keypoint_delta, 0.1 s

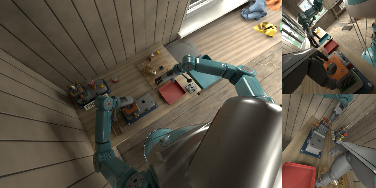R 140 819 382, 0 100 0, -99 0 -13, 90, tips 15 -6 124, 21 99 125, 4 100 125. L -98 801 218, 1 100 -3, -85 -1 -53, 51, tips 15 -3 125, 16 -95 126, 7 -45 63. Base. Camera 993, -3 94 35, 100 3 0

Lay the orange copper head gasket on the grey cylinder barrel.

R500500500504500501495500499t500500500i500500500m500500500 L500503500512500508487500492t500491500i500508501m500500500 B500500500
